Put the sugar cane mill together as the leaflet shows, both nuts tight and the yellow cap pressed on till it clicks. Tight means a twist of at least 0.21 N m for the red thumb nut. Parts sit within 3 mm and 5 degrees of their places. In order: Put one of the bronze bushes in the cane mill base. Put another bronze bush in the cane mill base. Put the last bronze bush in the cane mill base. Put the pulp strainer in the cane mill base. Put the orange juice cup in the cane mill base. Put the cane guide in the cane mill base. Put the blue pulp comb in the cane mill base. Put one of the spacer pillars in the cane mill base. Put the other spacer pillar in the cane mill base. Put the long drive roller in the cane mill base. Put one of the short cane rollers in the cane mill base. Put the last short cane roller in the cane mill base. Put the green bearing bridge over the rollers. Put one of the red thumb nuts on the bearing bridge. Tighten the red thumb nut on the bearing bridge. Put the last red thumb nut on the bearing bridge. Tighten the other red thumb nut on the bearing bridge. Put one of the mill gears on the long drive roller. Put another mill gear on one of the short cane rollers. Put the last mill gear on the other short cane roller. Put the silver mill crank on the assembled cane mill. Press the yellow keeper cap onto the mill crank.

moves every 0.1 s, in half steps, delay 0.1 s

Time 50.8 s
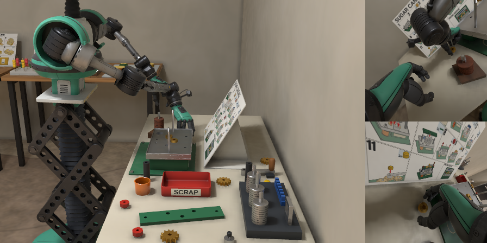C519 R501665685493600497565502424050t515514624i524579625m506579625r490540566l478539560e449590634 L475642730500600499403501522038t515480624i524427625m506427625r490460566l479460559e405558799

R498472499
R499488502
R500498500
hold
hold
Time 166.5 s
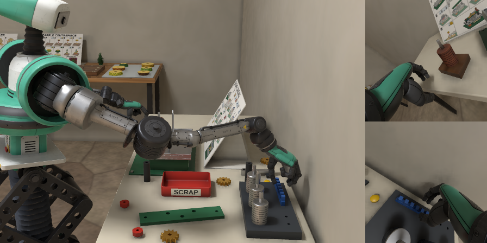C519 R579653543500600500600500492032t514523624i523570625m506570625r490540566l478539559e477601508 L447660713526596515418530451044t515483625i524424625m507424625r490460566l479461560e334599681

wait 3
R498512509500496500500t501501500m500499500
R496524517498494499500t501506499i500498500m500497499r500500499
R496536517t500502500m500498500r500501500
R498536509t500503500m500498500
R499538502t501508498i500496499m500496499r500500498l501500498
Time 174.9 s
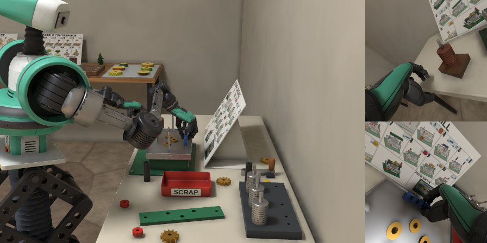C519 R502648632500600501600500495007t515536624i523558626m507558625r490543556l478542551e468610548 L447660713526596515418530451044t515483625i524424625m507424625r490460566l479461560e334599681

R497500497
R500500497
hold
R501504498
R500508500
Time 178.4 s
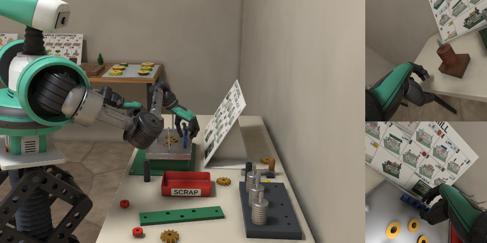C519 R502644632500600501600500495025t515529624i524567626m506570627r490540565l478540559e468610548 L447660713526596515418530451044t515483625i524424625m507424625r490460566l479461560e334599681

R497464500m500495498
hold
hold
Rm500499500
hold
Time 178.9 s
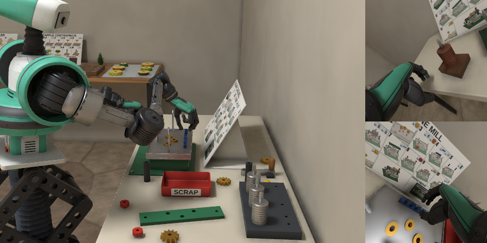C519 R502638632500600501600500495021t515529624i524565625m506565625r490540566l478540559e469607549 L447660713526596515418530451044t515483625i524424625m507424625r490460566l479461560e334599681

hold
R523500462501488498500t500494500i499506500m500506500e521502450
R545504423501474498500t500488500i499512500m500512500e533506403
R561506397500468500500e534506373
R558506398500466500500e523502377
R558506400500466500500e515496378
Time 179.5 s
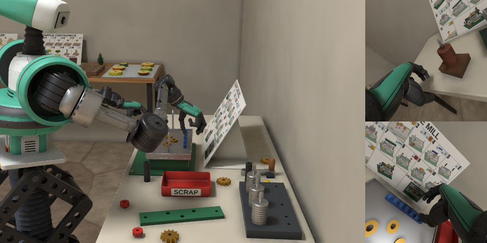C519 R509639620500600501600500509039t515520624i523574625m506574625r490540566l478540559e474608533 L447660713526596515418530451044t515483625i524424625m507424625r490460566l479461560e334599681

R557506402498466499500e507490381
R557506402500466500500e499482388
R557504402500468500500e492476393
R557506402500468500500e487472399
R557506402500468500500e485468408
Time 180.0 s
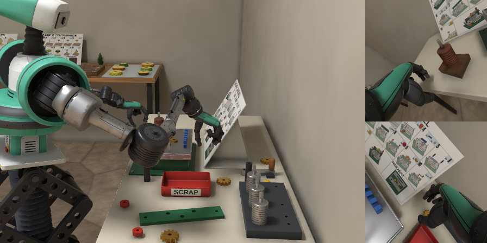C519 R523641595500600501593500537044t515517624i523576625m506576625r490540566l478540559e475605504 L447660713526595515418530451044t515483625i524424625m507424625r490460566l479461560e334599681

R557506402500466500500
R557504405500468500500
R559504419501470498500
R562504437501474498500
R567504475500480500500
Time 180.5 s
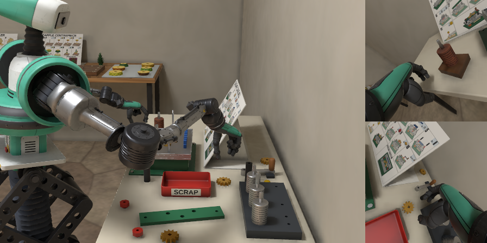C519 R537642572500600500579500561044t515517624i523576625m506576625r490540566l478540559e470597486 L447660713526596515418530451044t515483625i524424625m507424625r490460566l479461560e334599681

R572502510500486500500
R576500546
R575502564
R554516557
R532530537
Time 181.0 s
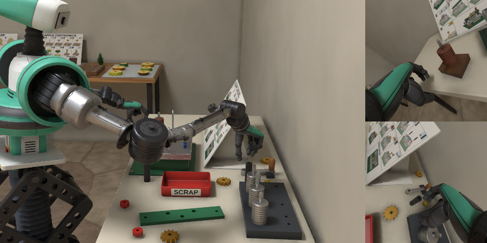C519 R555643575499600501572500570044t515517624i523576625m506576625r490540566l478540559e476599500 L447660713526596515418530451044t515483625i524424625m507424625r490460566l479461560e334599681

R513528516
R505514507
R502504501
hold
hold
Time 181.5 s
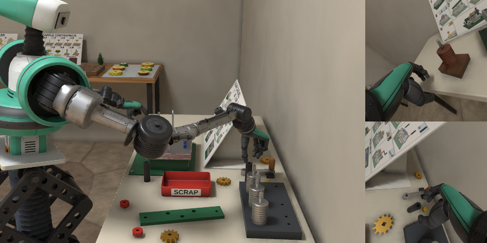C519 R559648579500600500572500569044t515517624i523576625m506576625r490540566l478540559e478600509 L447660713526596515418530451044t515483625i524424625m507424625r490460566l479461560e334599681

R499500502
hold
hold
R497516510t500502500m500499500
R496532517t501507499i500497499m500497499r500500499
R495546516t500503500i500498500m500498500r500500501
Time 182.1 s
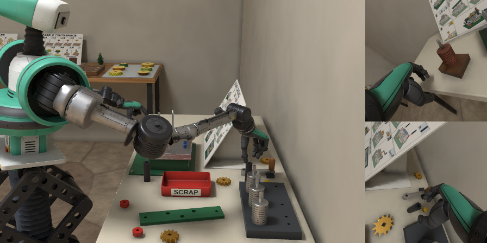C519 R559649580500600500572499569044t515517624i523576625m506576625r490540566l478540559e478600509 L447660713526596515418530451044t515483625i524424625m507424625r490460566l479461560e334599681

R496542507t500504500m500498500r500500499
R500530500t500508499i500496500m500496499r500500498l501500498
R500510500t500500501i501500500m500499500r499500500l501499501
R500500500500498500500t500497500i500499500r500500501
hold
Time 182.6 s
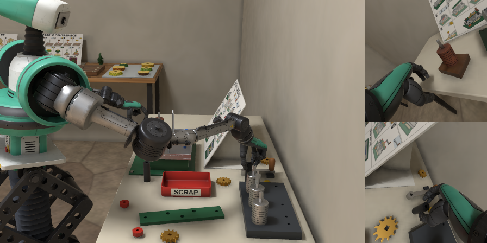C519 R559657582500600500572500569031t515526624i523572625m506572624r490540565l479539558e477603512 L447660713526596515418530451044t515483625i524424625m507424625r490460566l479461560e334599681

Rt500497500
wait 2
Rt500503500i500498500m500498500
Rt500505500i500496500m500496500
Rt500505500m500496500
Rt500504500i500496500m500496500
Rt500504500i500496500m500496500
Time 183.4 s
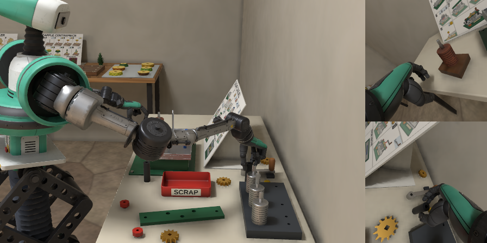C519 R559657582500600500571500570030t515524624i523570625m506570625r490540566l479539560e477603512 L447660713526596515418530451044t515483625i524424625m507424625r490460566l479461560e334599681

Rt500504500i500496500m500496500
Rt500504500i500496500m500496500
Rt500504500i500496500m500496500
Rt500504500i500496500m500496500
Rt500499500i500495500m500495500
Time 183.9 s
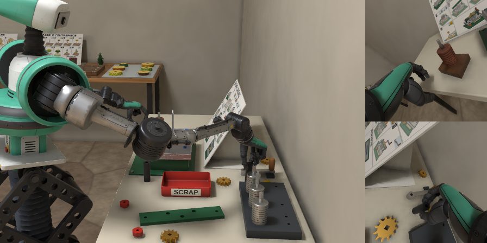C519 R559657582500600500571500570019t515529625i523564625m506564625r490540566l479539560e477603512 L447660713526596515418530451044t515483625i524424625m507424625r490460566l479461560e334599681

Rt500502500i500499500m500499500
Rt500508498i500498499m500498499r500500499l500501499
Rt501515496i500498499m500498498r500500497l500500497
Rt501515495i499495498m500495497l501500497
Rt501513496i499493498m500493497r500500497l501500497
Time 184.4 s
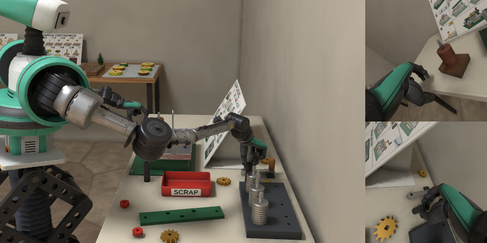C519 R559657582500600500571500570017t515531624i524563625m506563625r490540565l479539559e477603512 L447660713526596515418530451044t515483625i524424625m507424625r490460566l479461560e334599681

Rr500500497l501501497
Rr500500497
Rr500500497l500500498
Rr500500497l500500498
hold
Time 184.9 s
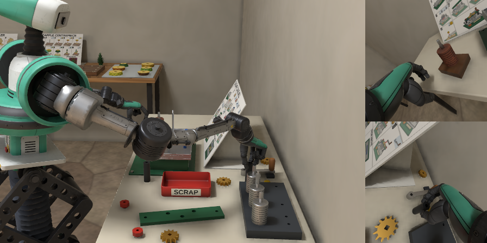C519 R559657582500600500571500570015t515532624i524562625m506563625r490540560l479540554e477603512 L447660713526596515418530451044t515483625i524424625m507424625r490460566l479461560e334599681

R500484500r500501497l500501498
R500456500e506480489
R500422500
R497398500
R498386499t502512497r499501499l500501499
R498382499
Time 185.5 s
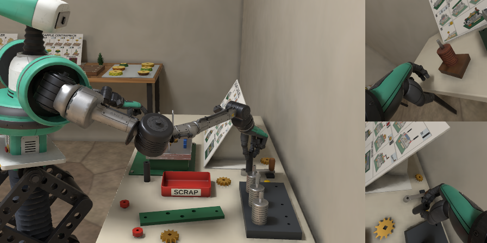C519 R559644582500600500572500570015t515532624i524562625m506563625r491541557l479540552e478598510 L447660713526596515418530451044t515483625i524424625m507424625r490460566l479461560e334599681

R498384499
R496386502r500502499
R491394508
R482406519
R471426533e507468511
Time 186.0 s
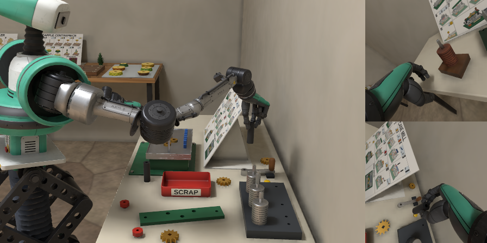C519 R558616583500600500572500570015t516532624i524562625m506562625r490543556l478541551e482589510 L447660713526596515418530451044t515483625i524424625m507424625r490460566l479461560e334599681

R459444544e505478512
R446462557500502500500
R435480570
R426490581501502498500
R422498583
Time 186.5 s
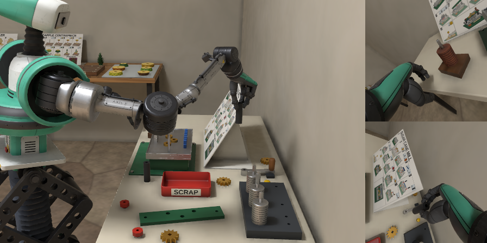C519 R547603595501600501572499569015t516532624i524562625m506562625r490543556l478541551e483585514 L447660713526596515418530451044t515483625i524424625m507424625r490460566l479461560e334599681

R420500585
R420500585502502501500
R420498585
R420500585503502500500e497498552
R420498585501502498500
